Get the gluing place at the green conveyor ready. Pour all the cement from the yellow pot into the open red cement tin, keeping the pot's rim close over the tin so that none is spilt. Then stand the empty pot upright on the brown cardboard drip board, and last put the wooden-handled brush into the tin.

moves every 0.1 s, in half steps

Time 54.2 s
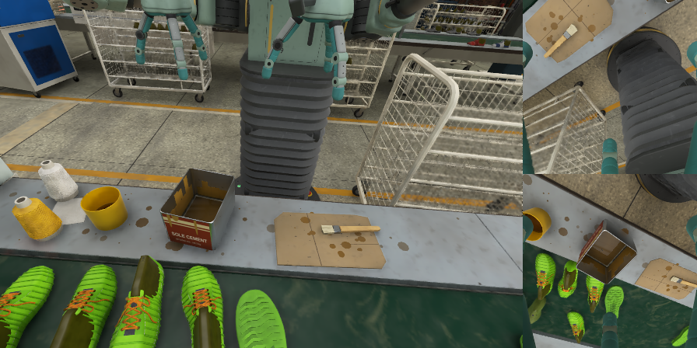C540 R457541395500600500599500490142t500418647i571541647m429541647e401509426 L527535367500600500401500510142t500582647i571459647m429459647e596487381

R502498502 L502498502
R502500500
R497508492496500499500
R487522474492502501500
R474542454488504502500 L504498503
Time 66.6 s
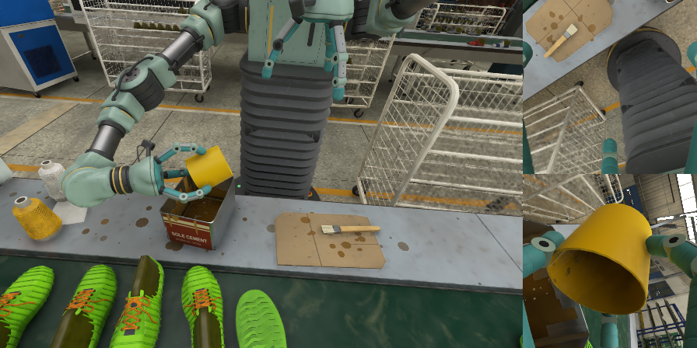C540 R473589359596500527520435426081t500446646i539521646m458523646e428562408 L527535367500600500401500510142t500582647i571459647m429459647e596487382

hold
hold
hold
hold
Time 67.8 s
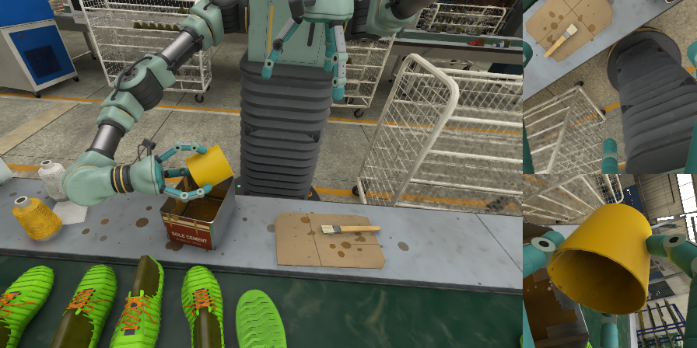C540 R473589359596500527520435426081t500446646i540521646m458523646e427562409 L527535367500600500401500510142t500582647i571459647m429459647e596487382

hold
hold
hold
hold
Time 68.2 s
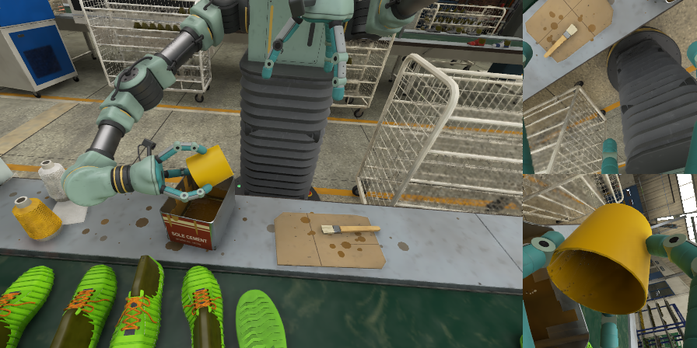C540 R473589359596500527521435426081t500446646i540521646m458523646e427562409 L527535367500600500401500510142t500582647i571459647m429459647e596487382

Rt499515499m520482494
hold
hold
hold
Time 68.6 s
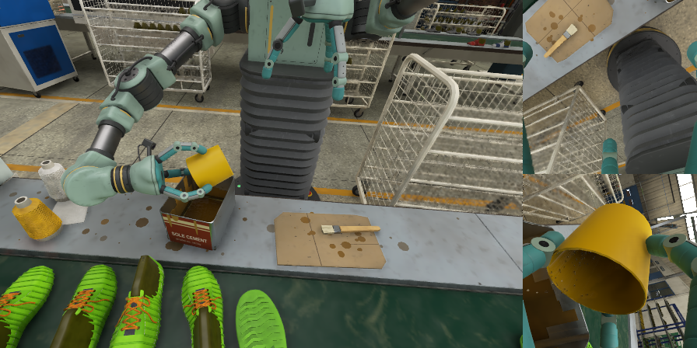C540 R473589359596500527521435426081t500446646i540521646m458522646e427562409 L527535367500600500401500510142t500582647i571459647m429459647e596487382

hold
hold
hold
hold
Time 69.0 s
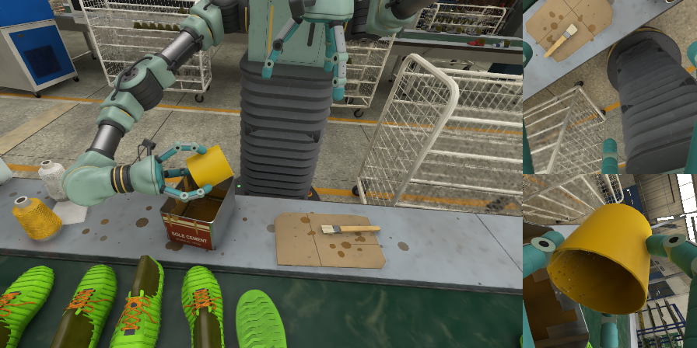C540 R473589359596500527521435426081t500446646i540521646m458522646e427562409 L527535367500600500401500510142t500582647i571459647m429459647e596487382

hold
hold
hold
hold
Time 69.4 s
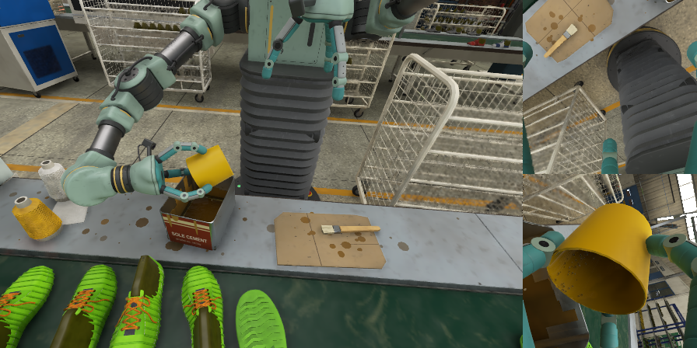C540 R473589359596500527521435426081t500446646i540521646m458522646e427562409 L527535367500600500401500510142t500582647i571459647m429459647e596487382

hold
hold
hold
hold
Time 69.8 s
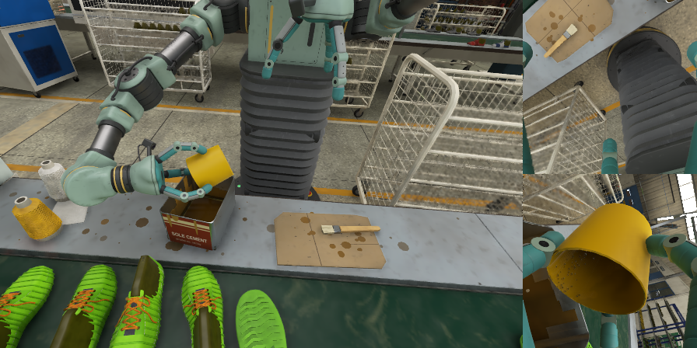C540 R473589359596500527521435426081t500446646i540521646m458522646e427562409 L527535367500600500401500510142t500582647i571459647m429459647e596487382

hold
Rt499515499i489492497m520481493
R505494505500500502500 Lt500495500i495503500m504503500
R507494507495498507500 Lt500488500i489506500m511506500
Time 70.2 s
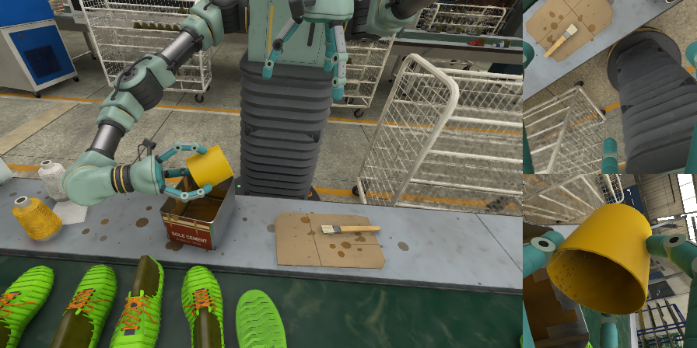C540 R474589359596501527521435427081t500446646i540521646m458522646e427562409 L527535367500600500401500510142t500579647i568461647m431461647e596487382

R511494510490494517500 Lt500488500i490506500m510506500
R515494510485492524500t499515499m519482494 Lt500490500i491505500m510505500
R516494512480490530500 Lt500494500i491506500m509505500
R518494513478488531500 Lt500495500i490506500m510506500
